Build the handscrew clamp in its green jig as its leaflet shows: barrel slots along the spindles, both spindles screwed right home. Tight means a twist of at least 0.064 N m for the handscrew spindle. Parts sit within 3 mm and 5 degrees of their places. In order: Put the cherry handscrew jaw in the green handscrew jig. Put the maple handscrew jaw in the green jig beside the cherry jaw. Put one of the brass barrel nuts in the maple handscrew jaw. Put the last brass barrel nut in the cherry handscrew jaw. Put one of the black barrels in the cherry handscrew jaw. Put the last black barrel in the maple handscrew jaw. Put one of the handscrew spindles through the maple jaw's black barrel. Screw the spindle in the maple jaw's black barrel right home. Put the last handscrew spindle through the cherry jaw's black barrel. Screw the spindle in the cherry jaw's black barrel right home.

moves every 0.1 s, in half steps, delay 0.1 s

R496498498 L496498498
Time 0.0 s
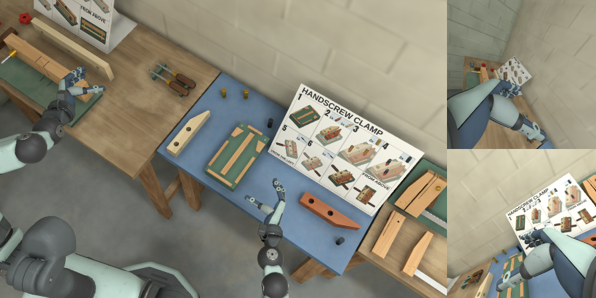C566 R532786346446516582584510553080t513490603i518589604m503589605r489590602e533799228 L414732406571528564570483430081t513510603i518411604m503411605r489410602e342718331

R496492498 L496494498
R498480499e502480501 L496480498e502482501
R498464499e500464500 L497464497e502464501
R497450497e502454501 L497450497e502454501
R497446497e503454503 L497448497e503456499
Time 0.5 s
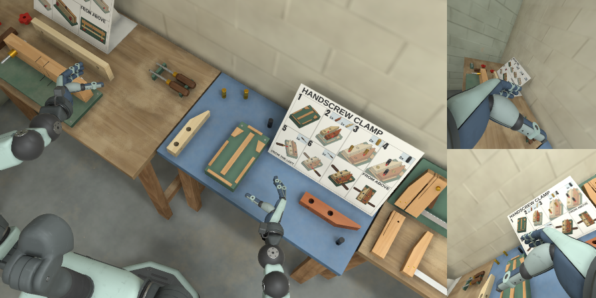C566 R532779346446516582584510553080t513490603i518589604m503589605r489590602e533793228 L414725406571528564570483430081t513510603i518411604m503411605r489410602e342712330

R496452498e503454503 L496452498e503458499
R498456499e502456501 L498458499e502458501
R498464499e498460499 L498466499e500460504
R498476499e496470498 L496478498e498468506
hold
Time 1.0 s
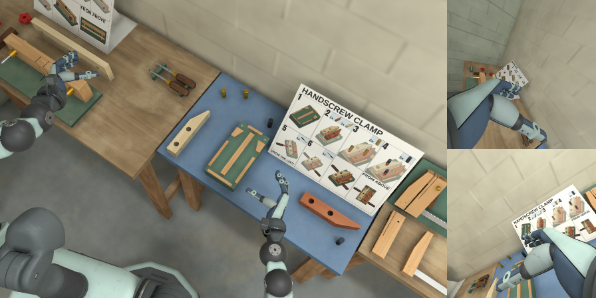C566 R532769347446516582584510553080t513490603i518589604m503589605r489590602e533782228 L414715406571528564570483430081t513510603i518411604m503411605r489410602e342701331

hold
hold
hold
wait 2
Li501500500r500507501
Lm501500500r500532497
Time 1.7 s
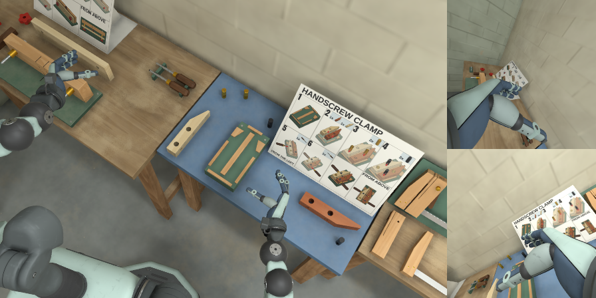C566 R532769347446516582584510553080t513490603i518589604m503589605r489590602e533782228 L414715406571528564570483430081t513510603i518411604m503411605r489410602e342701331

Li502500500m502500500r501553476
Lr502547460
Lr501524458
hold
Lr501499491
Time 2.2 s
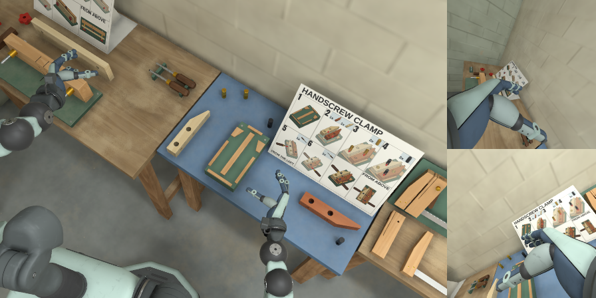C566 R532769347446516582584510553080t513490603i518589604m503589605r489590602e533782228 L414715406571528564570483430081t513510603i520411604m505411605r491467562e342701331

Lr501500497
hold
Ri501500500r500493501
Rm501500500r500468497
Ri502500500m502500500r501447475
Rr502454458
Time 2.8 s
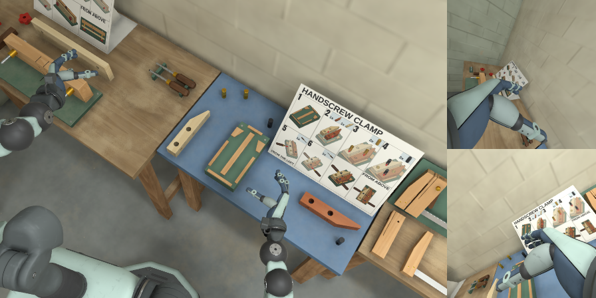C566 R532769347446516582584510553080t513490603i519589604m504589605r489569602e533782228 L414715406571528564570483430081t513511603i520411604m505411605r492466556e342701331

Rr502476461
hold
Rr501499493
Rr500500495
R501502498497498497500t500503501i500494501m500497500
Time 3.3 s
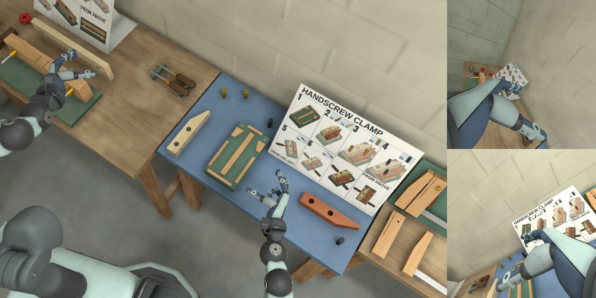C566 R532769347446516582584510553080t513489603i520589604m505589605r492533559e533782228 L414715406571528564570483430081t513511603i520411604m505411605r492466556e342701331

R510508498491496490500t500507501i500490501m500493500
R520514498485492483500t500510501i500488501m500490500
R531518498482490477500t500511500i500495500m500489500
R535522500479490474500t500505500i500496500m500495500
R535522500477490473500t500504500i500497500m500495500
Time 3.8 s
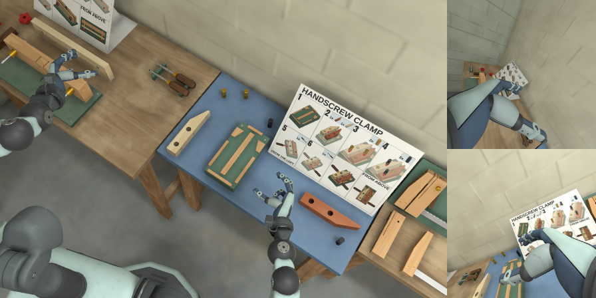C566 R537773346444533576582505558064t513501604i520577606m505578605r492534556e535777230 L414715406571528564570483430081t513511603i520411604m505411605r492466556e342701331

R535524500477490473500t500505500r500500499
R533524499477490473500t500514500i500494500m500494499r500500498
R532524501477490473500t500502500i501500500m500499500r500501500
R534524501477490473500t500497500i500501500r500500501
R535526500475492472500t500494500r500500501
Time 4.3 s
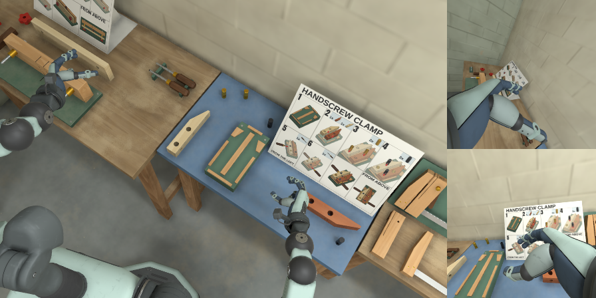C566 R547781346449561560576499565051t513509605i520573606m505573605r492534555e540768236 L414715406571528564570483430081t513511603i520411604m505411605r492466556e342701331

R533528499475492472500
R532530501477492473500
R532530501477492473500
R532532501475494472500
R532532501475494472500
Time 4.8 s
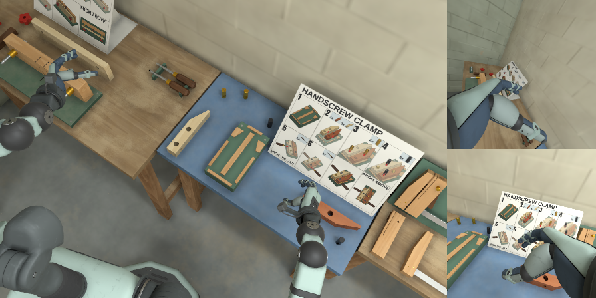C566 R558791346464584540569496572057t513504605i520574606m505574605r492534556e543760244 L414715406571528564570483430081t513511603i520411604m505411605r492466556e342701331

R532534501477494473500
R532536501477494473500
R532536501477494473500
R530538500476494470500
R530540500476496470500
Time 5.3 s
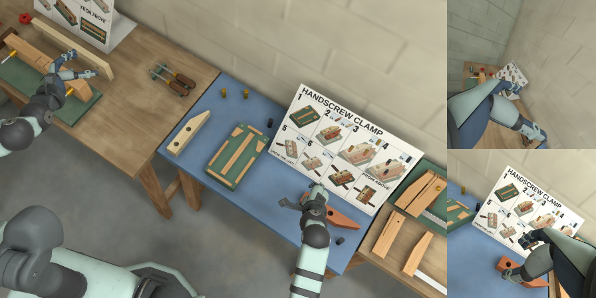C566 R568801345485597518564495577057t513504605i520574606m505574605r492534556e544755253 L414715406571528564570483430081t513511603i520411604m505411605r492466556e342701331

R532540501477496473500
R532542501475496472500
R532544501476496470500
R532546502478496471500
R532546501478496471500
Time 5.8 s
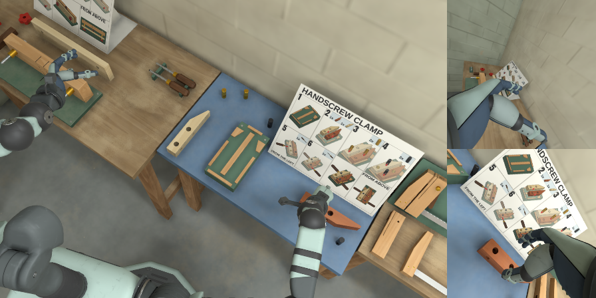C566 R578813345511599496559497581057t513504605i520574606m505574605r492534556e545751263 L414715406571528564570483430081t513511603i520411604m505411605r492466556e342701331

R530544500478496471500
R528542501477498473500
R524536499480498476500
R518528499486498481500
R512516498492500488500
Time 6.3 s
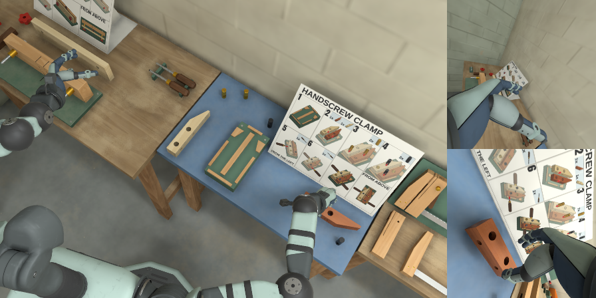C566 R587824345534591477556500583057t513504605i520574606m505574605r492534556e544751275 L414715406571528564570483430081t513511603i520411604m505411605r492466556e342701331

R503506499
hold
hold
hold
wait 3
R497496497
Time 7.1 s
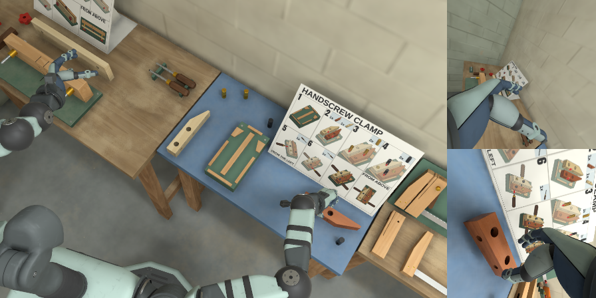C566 R588826345537589475556500583057t513504605i520574606m505574605r492534556e543751276 L414715406571528564570483430081t513511603i520411604m505411605r492466556e342701330

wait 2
R496496498
hold
R498500499
R499514497
R500530496498502499500
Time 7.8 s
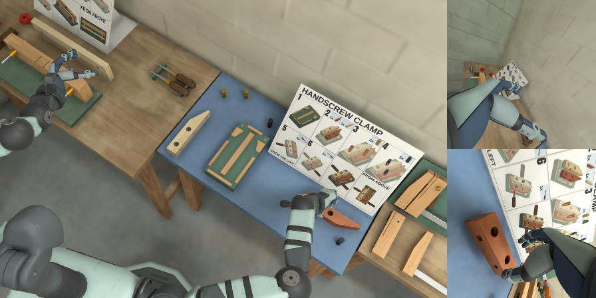C566 R588827345537589475556500583057t513504605i520574606m505574605r492534556e543751276 L414715406571528564570483430081t513511603i520411604m505411605r492466556e342701330

R502534496
R501532498501502498500
R498530499e500518511
R496526498e500520506
R497514497e498510504
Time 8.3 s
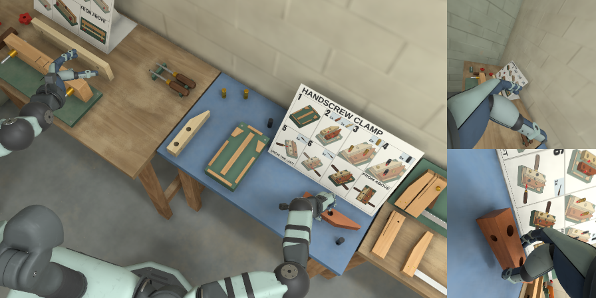C566 R589836344538589474558500582057t513504605i520574606m505574605r492534556e543755279 L414715406571528564570483430081t513511603i520411604m505411605r492466556e342701331

hold
hold
Rt500501500i500499500m500498500
R498498499t500505500i500496500m500495500
Rt500508500i500492500m500491500
Rt500511500i500490500m500490500
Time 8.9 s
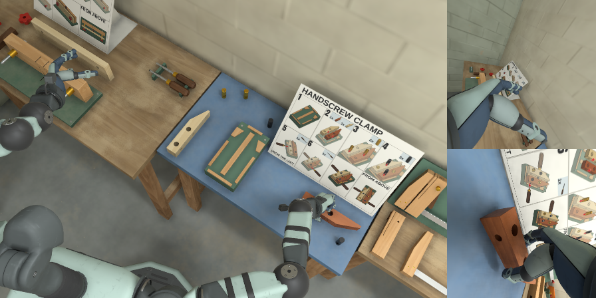C566 R589837344538589474558500582049t513508605i520571606m505570605r492534556e543755279 L414715406571528564570483430081t513511603i520411604m505411605r492466556e342701330

Rt500511500i500489500m500489500
Rt500503500i500499500m500498500
Rt500508498i500498499m500496498r500500498
Rt501517496i499494498m500493497
Rt502521495i499491498m500491497r500500497
hold
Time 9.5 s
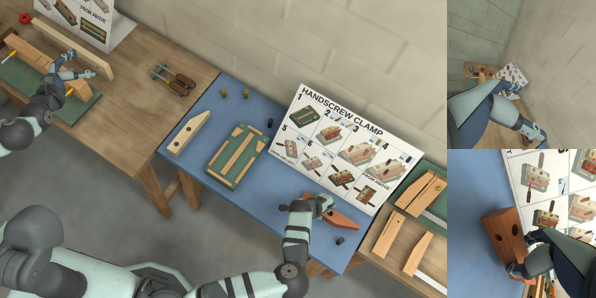C566 R589837344538589474558500582035t513516604i520564605m506564605r492534552e543756279 L414715406571528564570483430081t513511603i520411604m505411605r492466556e342701330

Rt501521495i499488498m500487497r500500498
Rr500500498
Rr500500498
R496494498
R496482498t501522494r500500498
R498466499
R498460499
R496464498i499490498r500501498
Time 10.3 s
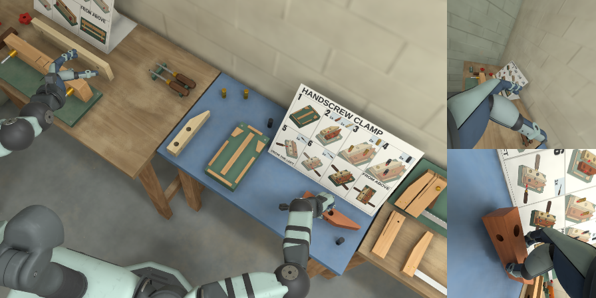C566 R589833344538589474558500582034t513516604i520563605m506563605r492534549e543753277 L414715406571528564570483430081t513511603i520411604m505411605r492466556e342701330

R496478498
hold
hold
Rm499488496r500501499
hold
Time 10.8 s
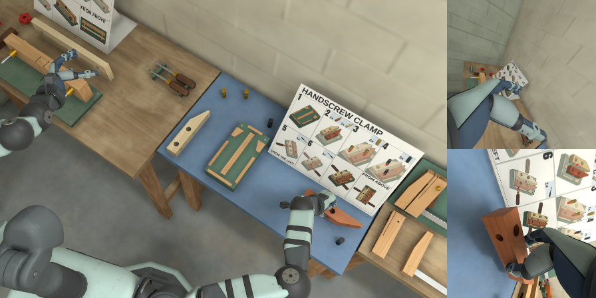C566 R589830344538589474558500582034t513516604i520563605m506563605r492535548e543753277 L414715406571528564570483430081t513511603i520411604m505411605r492466556e342701330

hold
R482490506500490500500
R466484514501480498500
R454480522503472497500
R447478528503468497500
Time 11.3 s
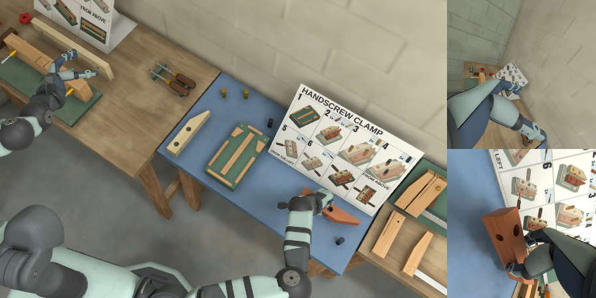C566 R584828347541589478549499587034t513516604i519563605m505563605r492536547e544752274 L414715406571528564570483430081t513511603i520411604m505411605r492466556e342701330

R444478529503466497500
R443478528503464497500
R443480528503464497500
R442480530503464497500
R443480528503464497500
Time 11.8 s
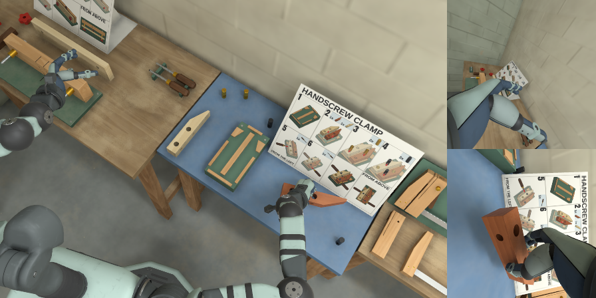C566 R570823355547588495519495598034t513516604i519563605m505563605r492536547e544751269 L414715406571528564570483430081t513511603i520411604m505411605r492466556e342701330

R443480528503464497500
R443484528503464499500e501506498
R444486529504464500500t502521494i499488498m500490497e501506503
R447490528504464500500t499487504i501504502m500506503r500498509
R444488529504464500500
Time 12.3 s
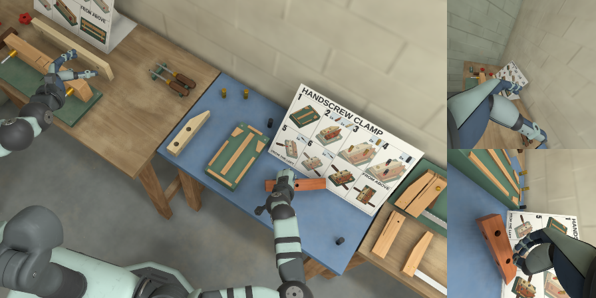C566 R555819364547587514485492599001t514538599i518552603m505551601r492536547e544752268 L414715406571528564570483430081t513511603i520411604m505411605r492466556e342701330

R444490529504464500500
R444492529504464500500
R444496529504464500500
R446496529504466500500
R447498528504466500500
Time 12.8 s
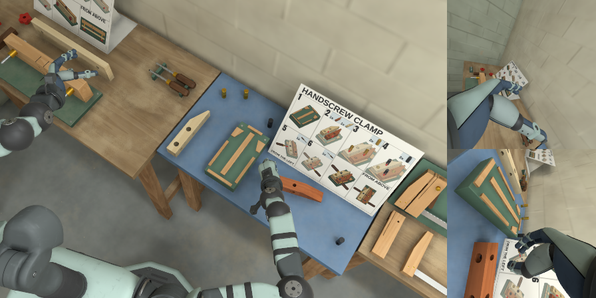C566 R541817373539586532454489588026t512520604i520559605m505559605r492534556e544750273 L414715406571528564570483430081t513511603i520411604m505411605r492466556e342701331

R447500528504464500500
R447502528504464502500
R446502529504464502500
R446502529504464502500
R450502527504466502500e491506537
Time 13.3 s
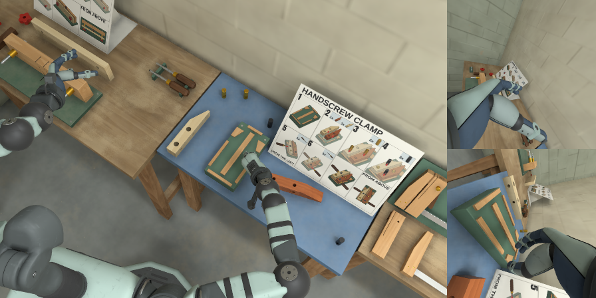C566 R526818382526585546428485567027t512520604i520559605m505559605r492534556e542750282 L414715406571528564570483430081t513511603i520411604m505411605r492466556e342701330

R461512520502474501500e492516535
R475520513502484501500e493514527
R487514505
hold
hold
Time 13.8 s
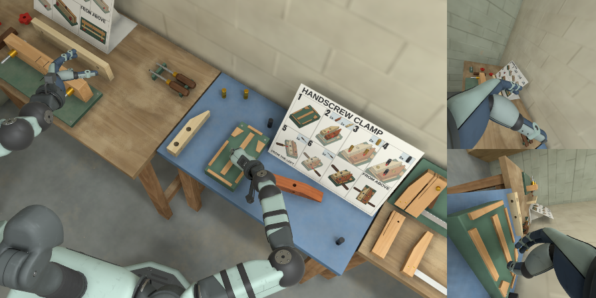C566 R519821386517585551418484554027t512520604i520559605m505559605r492534556e540752287 L414715406571528564570483430081t513511603i520411604m505411605r492466556e342701330

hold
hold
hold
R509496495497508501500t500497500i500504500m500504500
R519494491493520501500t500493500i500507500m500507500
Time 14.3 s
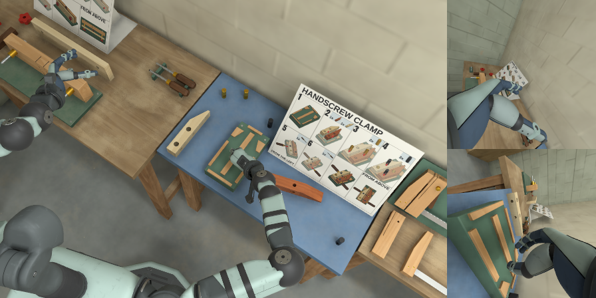C566 R520821386518585550419484556028t512519604i520560605m505560605r492534556e541752287 L413715406571528564570483430081t513511603i520411604m505411605r492466556e342701330

R525492487488528502500t500490500i500510500m500510500
R530490485486532503500t500489500i500511500m500511500
R533492484487534505500t500490500i500509500m500509500
R533492484487536505500
R532494485485536505500
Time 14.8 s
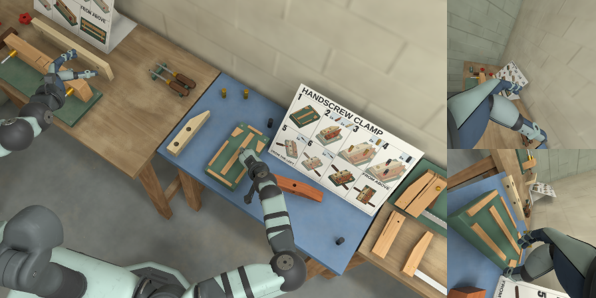C566 R529820382527591533440489579055t512505605i520573606m505573605r492534556e541749284 L413715406571528564570483430081t513511603i520411604m505411605r492466556e342701330

R534494486486536507500
R534496486486534507500
R535496484485534509500
R535498484487534510500
R535500484487534510500
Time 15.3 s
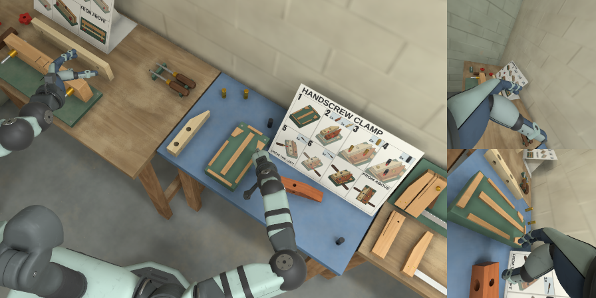C566 R538820377527596512469497595057t512504604i520574606m505574605r492534556e540746285 L413715406571528564570483430081t513511603i520411604m505411605r492466556e342701330

R537500485486534512500
R537502485486534512500
R537502485488534512500e496504514
R537504483488534512500
R537506483489532515500
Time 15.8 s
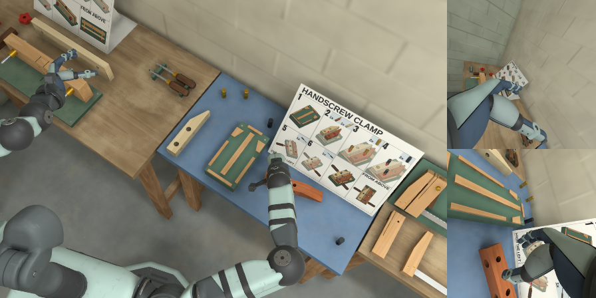C566 R549821373516598493500507600057t512504604i520574606m505574605r492534556e539746287 L413715406571528564570483430081t513511603i520411604m505411605r492466556e342701330

R536506482491532516500
R536506482491532516500
R535506484491530516500
R531508487494526515500
R522506490495520511500
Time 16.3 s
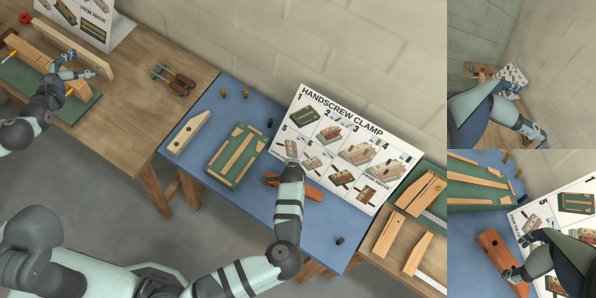C566 R558823369498599483526517595057t512504604i520574606m505574605r492534556e538747291 L414715406571528564570483430081t513511603i520411604m505411605r492466556e342701330

R511500494498510506500
R502498496
hold
hold
hold
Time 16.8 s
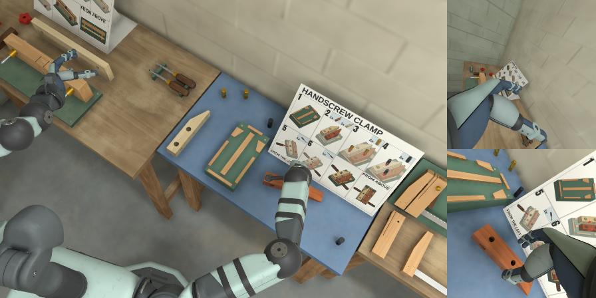C566 R559824368494598482530519594057t512504604i520574606m505574605r492534556e538747291 L413715406571528564570483430081t513511603i520411604m505411605r492466556e342701330

R497516497500502500500
R498534495
R498542495500502500500
R497538497
R497534497
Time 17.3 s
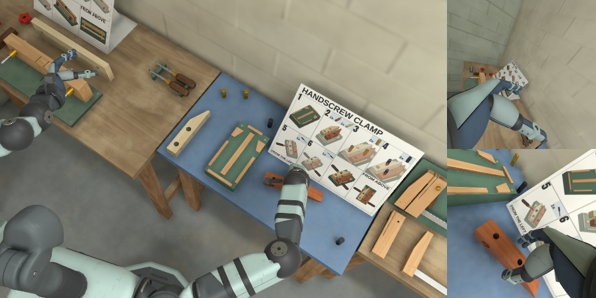C566 R559832368494598482531519593057t512504604i520574606m505574605r492534556e538751292 L414715406571528564570483430081t513511603i520411604m505411605r492466556e342701330

R497530497
R496516498
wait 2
Rt500502500i500499500m500498500
Rt500506500i500496500m500495500
R499498497t500509500i500492500m500491500
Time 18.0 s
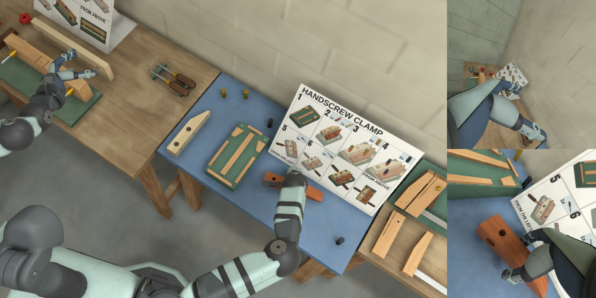C566 R559836367494598482531519593056t512505604i520574606m505573605r492534556e538753293 L414715406571528564570483430081t513511603i520411604m505411605r492466556e342701330

Rt500511500i500490500m500490500
Rt500511500i500489500m500490500
Rt500505500i500498500m500498500r500500499
Rt501510498i500497499m500496499r500500498
Rt502518495i499494498m500493497r500500497
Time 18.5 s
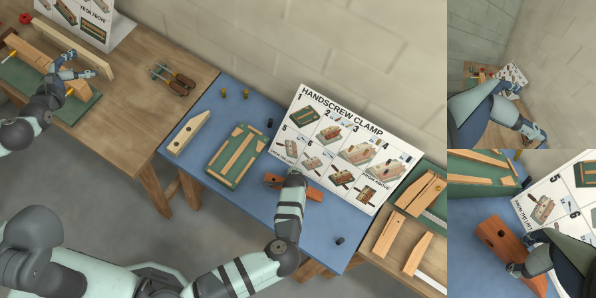C566 R559836367494598482531519593035t512516605i520563606m505563605r492534555e538753293 L414715406571528564570483430081t513511603i520411604m505411605r492466556e342701330

Rt502519495i499492498m500491497
Rt502521494i499487497m500487496r500500498
Rt501520495i499487498r500500498
Rr500500498
Ri499489498m499488497r500500498
R497496497501500498500
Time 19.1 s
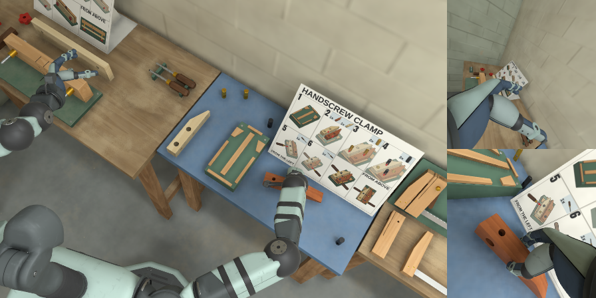C566 R559836367494598482531519593031t513518604i520562605m506562605r492534551e538753293 L414715406571528564570483430081t513511603i520411604m505411605r492466556e342701330

R498496495506500496500r500500498
R497492492515500495500
R494490489525500493500
R493490486531500489500t502521494r500501498
R494492484533500488500
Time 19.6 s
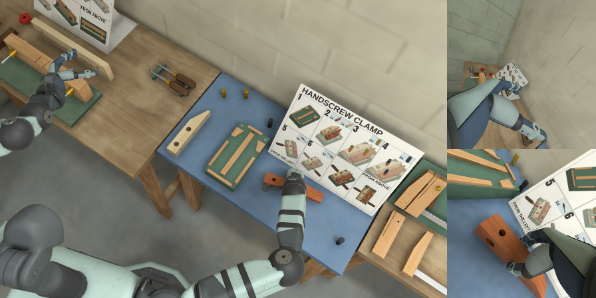C566 R559835366499600495532505595031t513518604i520562605m505562605r492534549e542754281 L414715406571528564570483430081t513511603i520411604m505411605r492466556e342701330

R494494484535500489500
R492496483535500489500
R491496485536500487500r500501500
R491496485538500488500
R492500483537500490500
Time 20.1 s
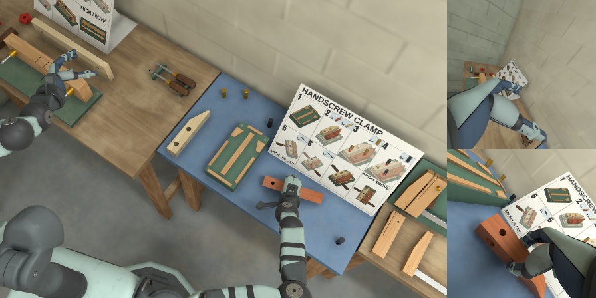C566 R558834364510596527530471591031t513518604i520562605m505562605r492535547e545760265 L414715406571528564570483430081t513511603i520411604m505411605r492466556e342701330

R494500484536500487500
R494500484536500487500
R494502484535500489500
R493502486535500489500e497534516
R494502489533500490500
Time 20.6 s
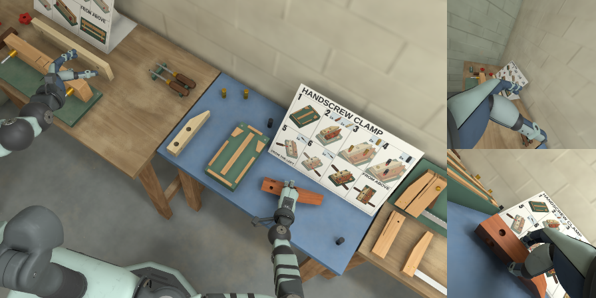C566 R557835360519581556526441577031t513518604i520562605m505562605r492536547e545767263 L414715406571528564570483430081t513511603i520411604m505411605r492466556e342701331

R496502490527500492500
R495502491520500493500
R496502494513500495500t501520494i499490498
R497500497508500497500
hold
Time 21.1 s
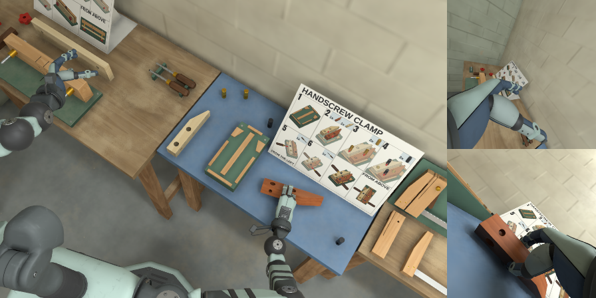C566 R556836359524567570521426564031t513518604i520562605m505562605r492536547e544773268 L414715406571528564570483430081t513511603i520411604m505411605r492466556e342701330

hold
hold
hold
R496500498504500500500
R497502497508500497500t500516496i499492498m500491497
R497500497t500506499i500497499m500497499
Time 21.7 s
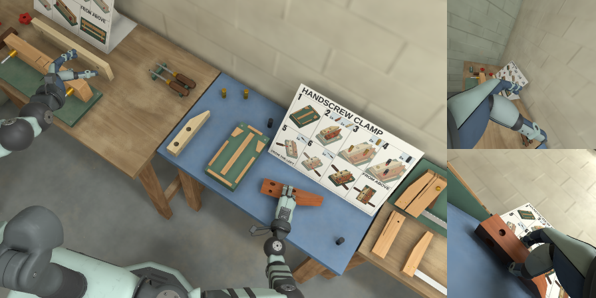C566 R556836359524565572521424562031t513518604i520562605m505562605r492536547e543775269 L414715406571528564570483430081t513511603i520411604m505411605r492466556e342701330

R497496497503500499500t500499500i500501500m500501500
R496494494
R495492491
R494490489t500501500i500501500
R492488488t500499500i500502500m500502500
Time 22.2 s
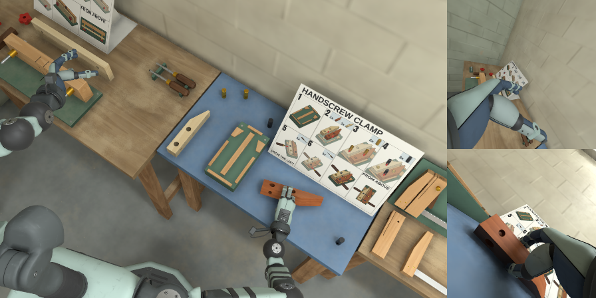C566 R556835358525564573520423560035t512516604i520563605m505563605r492536547e543775268 L414715406571528564570483430081t513511603i520411604m505411605r492466556e342701330

R493488486t500494500i500506500m500507500r500499502
R494492484t500489500i500509500m500510500r500499504
R493494482t500489500i500510500m500510500r500498505
R493490482t500493500i500506500m500506500r500499505
R495472487r500499504
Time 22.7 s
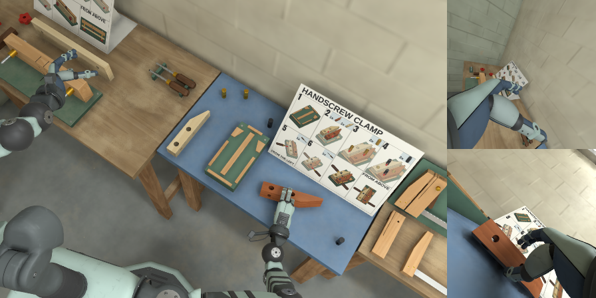C566 R555833354525564573520423560055t512505604i520573605m505574605r492534552e544773264 L414715406571528564570483430081t513511603i520411604m505411605r492466556e342701330

R495454491498500499500r500500503
R496448498488500497500
R498454504476500496500
R498472506467502495500
R499490508463502495500
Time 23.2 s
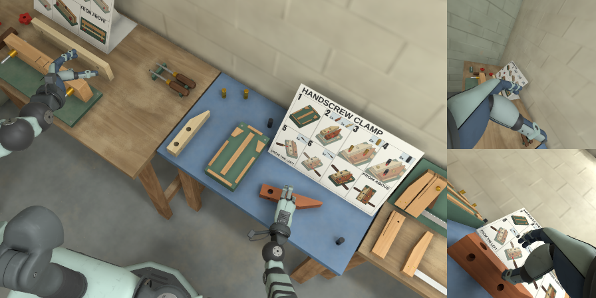C566 R554823353527571565519430569058t512504604i520574605m505575605r492534555e544765250 L414715406571528564570483430081t513511603i520411604m505411605r492466556e342701330

R500500511461504494500
R502502512461504494500
R500502511462506493500 L498500499
R498500510462508493500
R498500510461508494500
